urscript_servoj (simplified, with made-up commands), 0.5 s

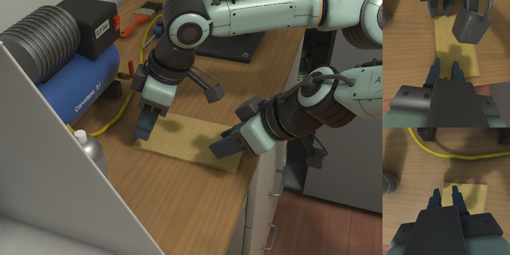R joints -9 44 12 46 -37 66 17, 579 -132 48, 37 0 -93, 2 -100 0, 27. L joints -44 26 -9 105 -70 19 62, 432 -99 48, 63 -32 -71, -46 -89 0, 27. Torso joints 237. Camera 404 461 541, 12 -77 -63, -99 -13 -2
right: servoj([-0.1609, 0.7715, 0.2085, 0.7979, -0.6380, 1.1605, 0.2963])
right: rq_move(181)
left: servoj([-0.7761, 0.4462, -0.1617, 1.8243, -1.2268, 0.3326, 1.0760])
left: rq_move(181)
set_torso([0.237])

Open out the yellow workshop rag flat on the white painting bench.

right: servoj([-0.1494, 0.7758, 0.2082, 0.8092, -0.6364, 1.1407, 0.2944])
left: servoj([-0.7907, 0.4617, -0.1850, 1.8280, -1.2629, 0.3175, 1.1198])
